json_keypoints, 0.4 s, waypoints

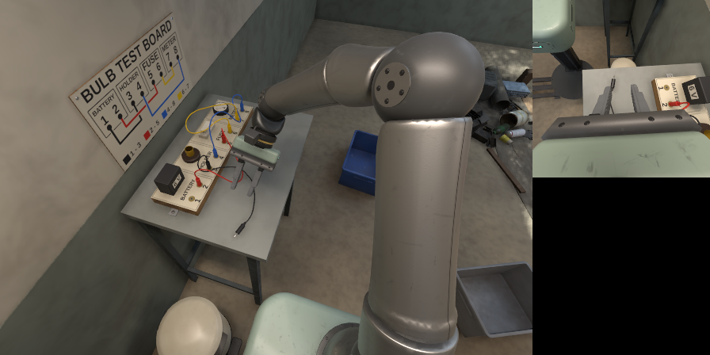R 327 342 953, -64 17 -75, 6 98 17, 35. Camera 2 173 1504, 55 18 -81, 31 -95 0
{"arm": {"points": [404.1, 321.3, 1043.1, 325.4, 314.7, 948.8, 328.5, 368.4, 958.2]}}

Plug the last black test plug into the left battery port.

{"arm": {"points": [388.1, 304.9, 964.2, 292.2, 302.8, 887.1, 306.6, 355.4, 887.1]}}
